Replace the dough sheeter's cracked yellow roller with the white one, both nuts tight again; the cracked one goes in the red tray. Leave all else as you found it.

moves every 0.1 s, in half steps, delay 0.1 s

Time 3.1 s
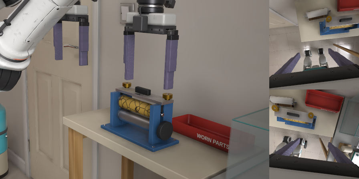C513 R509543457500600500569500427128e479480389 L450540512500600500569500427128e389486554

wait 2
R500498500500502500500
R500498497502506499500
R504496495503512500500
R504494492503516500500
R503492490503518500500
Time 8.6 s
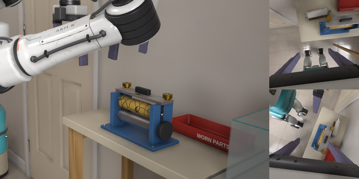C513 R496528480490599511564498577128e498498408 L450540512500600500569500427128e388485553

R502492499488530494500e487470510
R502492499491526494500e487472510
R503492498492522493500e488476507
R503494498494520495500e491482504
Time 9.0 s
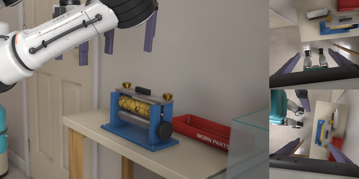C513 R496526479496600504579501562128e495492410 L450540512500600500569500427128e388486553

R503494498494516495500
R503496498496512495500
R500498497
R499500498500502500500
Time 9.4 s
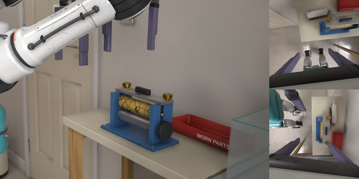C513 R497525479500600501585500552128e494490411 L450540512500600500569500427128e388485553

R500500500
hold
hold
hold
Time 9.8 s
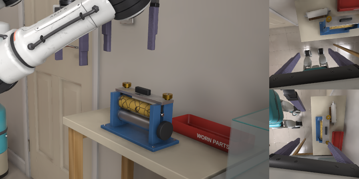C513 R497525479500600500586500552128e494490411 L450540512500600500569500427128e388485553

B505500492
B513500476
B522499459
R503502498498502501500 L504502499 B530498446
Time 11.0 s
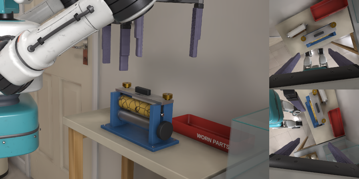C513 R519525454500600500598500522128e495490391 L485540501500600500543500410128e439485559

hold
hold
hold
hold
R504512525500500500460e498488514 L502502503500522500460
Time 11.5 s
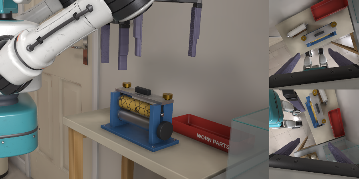C513 R519525455500600500597500522128e495490391 L484540501500600500543500410128e439485559

R510526553500500500460e495472534 L504504509500548500460
R516538581500500500460e494462558 L508506517500572500460
R520546595e504472575 L509508518500588500500
R520552595e515494576 L510508520500596500500
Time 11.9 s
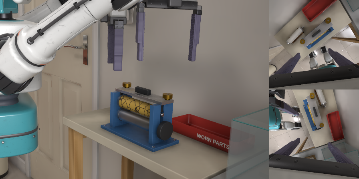C513 R522531468499600499598501522122e495483403 L486541503500600500502500400118e441490561

R517556585502500499460 L512508519500602500460
R512560559502496499460 L512508519500602500460e502510509
R507562535502492499475 L510508520502602499460e496502508
R503558518502490499500 L509506518502602499460e496502508
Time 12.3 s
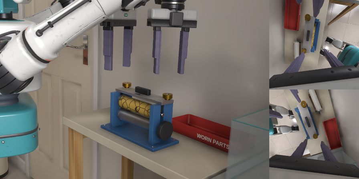C513 R525544484499600499597501524046e499486415 L488542508500600500432499427084e442494564

R502548506502492499500 L510508520500602500473e496504508
R500528500 L513508520500602500500e500512510
R500508500 L512508519500604500500e499506508
L510506520500604500500e497506510
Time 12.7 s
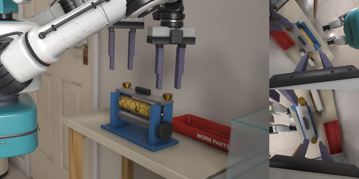C513 R525552485500600500596500529046e501489414 L491544512500600500400500496046e442495566

L510506520500602500500e500514510
L510508520500602500500e496504508
L510508517502602499500e495500506
L507506512500602497500e502514509
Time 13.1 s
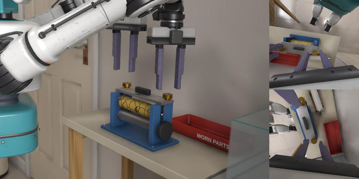C513 R525552485500600500596500528046e501489414 L493546516499600500427500568046e441497567

L506508511500602500500e500510507
L507518512500598500500e498504507
L508526514500590500500e500514510
L504526509500572500500e503522510
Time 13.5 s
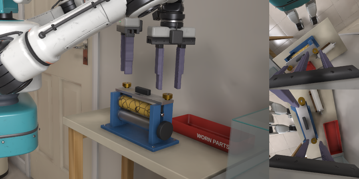C513 R525552485500600500596500528046e501489414 L495549519500600500494500600046e442500569

L502518503500550500500e502514506
L500510500500524500500e501508504
L500504500500506500500
hold
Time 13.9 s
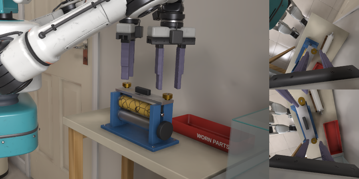C513 R525552485500600500596500528046e501489414 L495552520500600500525500597046e442502570

hold
R500516500 L500514500500500500500
R500530500 L500528500
R500534500 L500534500
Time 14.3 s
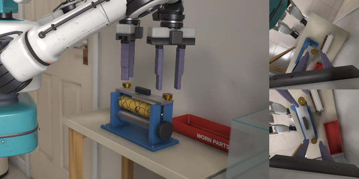C513 R525555485500600500596500528046e502490414 L495554520500600500525500597046e442504571

R498528501500498500500 L502528499
R498516501 L500516500
hold
hold
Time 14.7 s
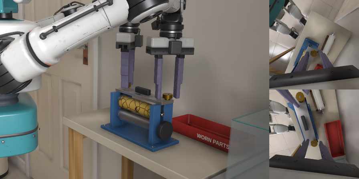C513 R525560485500600500596500529046e502491414 L495559520500600500525500597046e443506572

R500500500500500500472 L500500500500500500472
hold
hold
hold
hold
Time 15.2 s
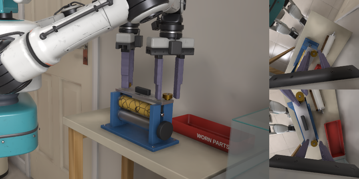C513 R525560485500600500596500529034e502491414 L495559519500600500525500597028e443506572

L500500500
hold
hold
R500498500500464500500 L500500500500462500500
R500498500500426500500 L500500500500424500500e494486499
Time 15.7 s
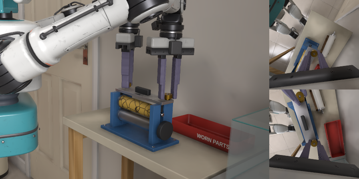C513 R525560485500600500594500533027e502491414 L495559519500600500521500598028e443506572

R500498500500404500500 L500500500500406500500
R500498500500396500500 L500500500500396500500
R500498500500392500500 L500500500500392500500e493480498
R501498502500392500500 L500500500500392500500
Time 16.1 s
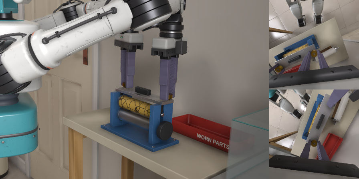C513 R525559485500600500538500592027e505496413 L495559520500600500441500580028e441502571

R501498502500392500500 L500500500500392500500e494480495
R501498502500392500500 L500500500500392500500
R501498502500392500500e504510502 L502500499500392500500e492478493
R501498502500392500500 L502500499500390500500
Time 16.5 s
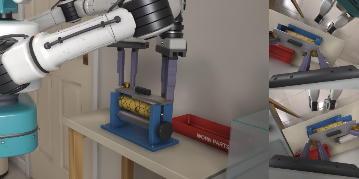C513 R525559485500600500467500595027e506499413 L495559520500600500402500521028e440499571

R501498502500390500500 L502500499500390500500
R501498502500390500500 L502500499500392500500e493476490
R501498502500392500500 L502500499500392500500
R501498502500392500500 L502500499500392500500
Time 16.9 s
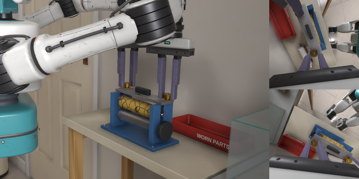C513 R525559485500600500405500530027e507503413 L495559520500600500425500434028e438493569

R500498503500392500500e502508503 L502500499500392500500e492476489
R500498503500392500500 L502500499500392500500
R500498503500390500500 L503500500500392500500e491474484
R500498503500390500500 L503500500500392500500
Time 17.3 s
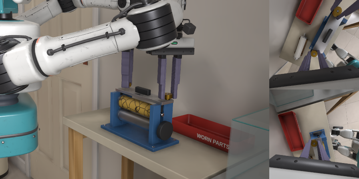C513 R525559485500600500409500459027e508505413 L495559520500600500488500401028e437489567

R500498503500392500500 L503500500502390499500e490472483
R500498503500392500500 L503500500502390499500
R498498501500390500500 L503500500502392499500e490472480
R498498501500390500500 L503500500500392500500
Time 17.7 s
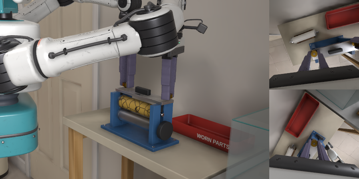C513 R525559485500600500479500402027e509508414 L495559519500600500573500432028e434482562

R498498501500392500500 L501500502500392500500e489472476
R498498501500394500500 L501500502502394499500e492484483
R498498501500400500500e501502504 L501500502502400499500
R500500500500414500510 L501500502500414500510
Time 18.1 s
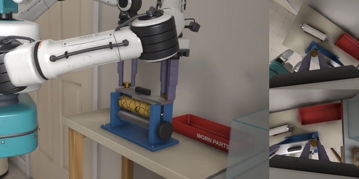C513 R525559485500600500555500417027e510510414 L495559519500600500600500505028e432477558

R500500500500448500500 L501500502500450500509
L501500502502484499500
hold
L499500498500500500500
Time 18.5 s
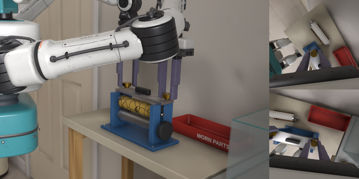C513 R525559485500600500573500432037e510511414 L495559520500600500596500527037e432476557

R500500500498500501500
R500500500498504501500 L500500500500506500500
R500500500500532500500 L500500500500532500500
R500500500500562500500 L500500500500560500500
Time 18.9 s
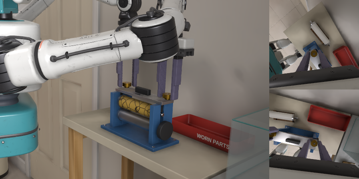C513 R525559485500600500570500428037e510511414 L495559520500600500597500522037e432476557

R500500500500586500500 L500500500500586500500
R500500500500600500500 L500500500500602500500e509524521
R500500500500606500500e496484498 L500500500500606500500
R500500500500608500500 L500500500501608502500
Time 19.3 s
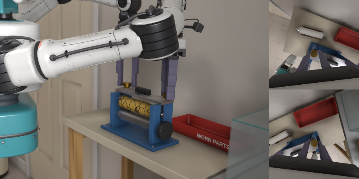C513 R525559485500600500499500400037e509508414 L495559519500600500585499447037e434482563

R500500500500610500500 L500500500501608502500
R500500500500610500500 L500500500500608500500e509524516
R500500500500608500500 L500500500500608500500
R500500500500608500500 L500500500500608500500e508522511
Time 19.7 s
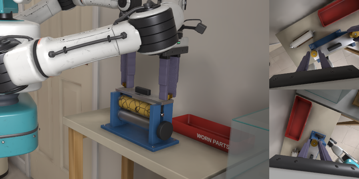C513 R525559485500600500425500434037e508506414 L495559519500600500518500402037e437488567

R500500500500608500500 L500500500500608500500
R500500500500608500500e495486496 L500500500500608500500
R500500500500608500500 L500502500500608500500
R500498500500608500500 L500500500500608500500e508518507
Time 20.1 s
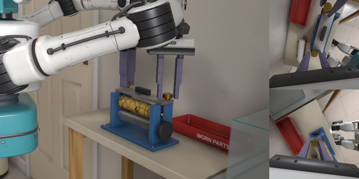C513 R525559485500600500401500510037e508504413 L495559520500600499440500420037e439494569

R500500500500608500500 L500500500502608499500
R500500500499608498500 L500500500502610499500
R500500500499610498500e493482500 L500502500500610500500e505518504
R498500501500610500500 L500500500500608500500
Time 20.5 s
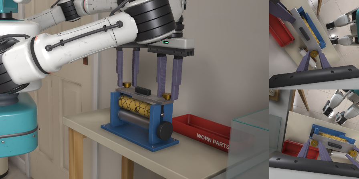C513 R525559485500600500441500580037e506500413 L495559520500600500400500491037e440498571

R500498500500608500500 L500498500500608500500
R500500500500608500500 L500500500500608500500e507518502
R500500500500608500500 L500502500502608499500
R499500498500606500500e492480499 L500500500502606499500
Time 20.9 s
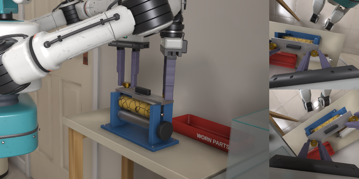C513 R525559485500600500509500600037e505498413 L495559520500600500419500559037e441501571

R500498500500594500500 L500500500500594500500
R500500500500574500500 L500500500500574500500
R501500502500542500500 L500500500500542500500
R500500500500514500500 L500500500500514500500
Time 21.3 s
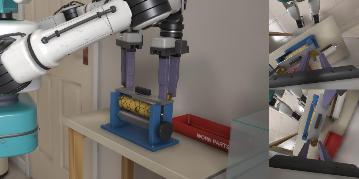C513 R525559485500600500568500574037e504494413 L495559520500600500472500596037e442505572

L500500500
R500500500500500500481 L500500500500500500481e497492500
hold
hold
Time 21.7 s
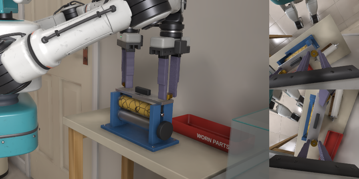C513 R525559485500600500569500573028e504494413 L495559520500600500473500596037e442504572

hold
hold
hold
R500502500500494500500 L500500500500494500500
R500502500500468500500 L500500500500468500500
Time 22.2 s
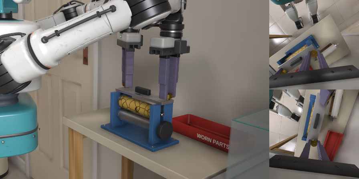C513 R525559485500600500568500573027e504494413 L495559520500600500473500596028e442504572

R500502500500438500500 L500500500500438500500
R500500500500414500500 L500500500500414500500e496488498
R501500502500398500500 L500500500500400500500
R501500502500392500500 L500500500500394500500e494478495
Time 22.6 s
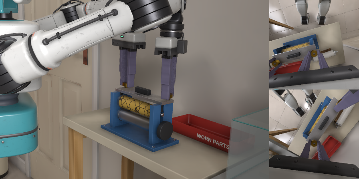C513 R525559485500600500523500597027e505498413 L495559520500600500429500570028e441502571

R501500502500392500500 L500500500500392500500
R501500502500392500500e504510499 L502500499500390500500
R501502502500392500500 L502500499500390500500
R501502502500392500500 L502500499499392498500e492478493
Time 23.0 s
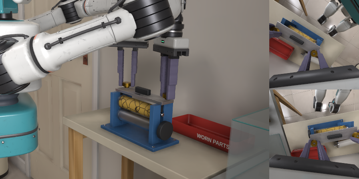C513 R525559485500600500444500583027e506500413 L495559520500600500400500494028e440498570

R501502502501392502500 L502500499499392498500
R501502502501390502500 L502500499500392500500e492478493
R501502502500390500500 L502500499500392500500
R500500503501392502500 L502500499500392500500e493478490
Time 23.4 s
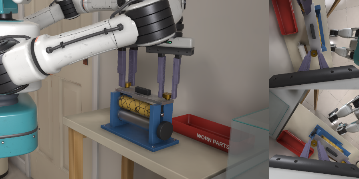C513 R525559485500600500401500514027e508504413 L495559520500600500436500423028e438493569

R500500503501392502500 L503500500500392500500
R500500503501392502500e503508500 L503500500500390500500e490474487
R500500503501392502500 L503500500499390498500
R500500503501390502500 L503500500500392497500e489472486
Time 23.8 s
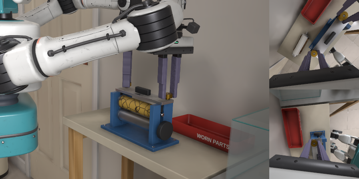C513 R525559485500600500422500437027e508506413 L495559519499600500515500401028e436488567

R498500501500390500500 L503500500500392500500
R498500501500392500500 L503500500500392500500e491474482
R498502501498392501500 L503500500500392500500
R498502501498390501500 L501500502502392499500e489472478
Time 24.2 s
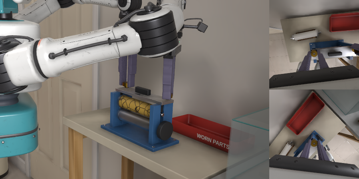C513 R525559485500600500494500400027e509509414 L495559519500600500583500444028e434482563

R498502501498392501500 L501500502502394499500
R498500501498406501500 L501500502500406500500e490476477
R500500500498426501510 L502500499500424500510
R500502500500456500500 L502500499500456500500
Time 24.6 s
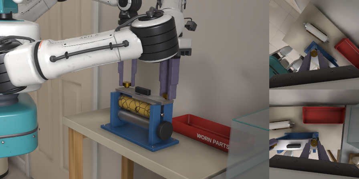C513 R525559485500600500559500419027e510511414 L495559520500600500600500508027e432478559

hold
hold
hold
R500500500
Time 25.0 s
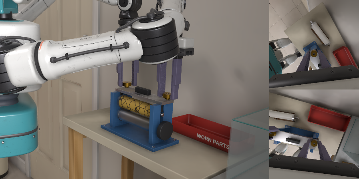C513 R525559485500600500573500432037e510511414 L495559520500600500596500528037e432477558

hold
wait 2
R500500500500530500500e498490501 L498500501500530500500
R500500500500564500500 L498500501500564500500
R500500500500588500500 L500502500500588500500e507520520
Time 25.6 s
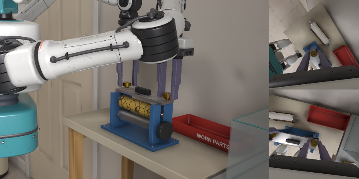C513 R525559485500600500561500421037e510510414 L495559520500600500599500511037e433479560

R500500500500602500500 L502502499500602500500
R500498500500608500500 L500500500500606500500
R500500500500608500500 L501500502500608500500e509524518
R500500500500608500500 L501500502500608500500
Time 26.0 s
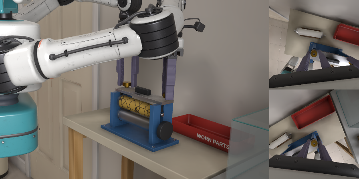C513 R525559485500600500488500401037e509508414 L495559519500600500579500439037e435484564

R500500500500608500500e495484496 L500500500500608500500
R500500500500608500500 L500500500500608500500
R500500500500608500500 L500500500500608500500e507520510
R500500500500608500500 L500500500500608500500
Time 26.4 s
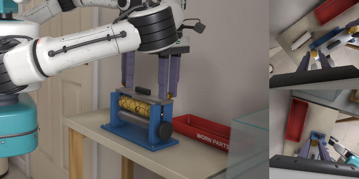C513 R525559485500600499419500441037e508505414 L495559520500600499508499400037e437490568

R500500500502610499500 L499500498502608499500
R500500500502610499500 L500502500502608499500e509522508
R500500500500608500500 L500500500500610500500
R500500500500608500500e493482500 L500500500500608500500e506518505
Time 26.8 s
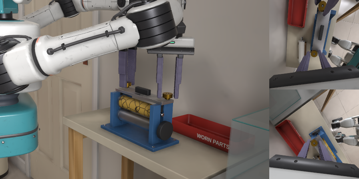C513 R525559485500600500402500521037e507503413 L495559519500600500432500427037e439495570

R500500500500608500500 L500502500500608500500
R499498498500608500500 L500500500500608500500
R500500500500608500500 L501500502502608499500e508518504
R501500502500608500500 L500500500502608499500
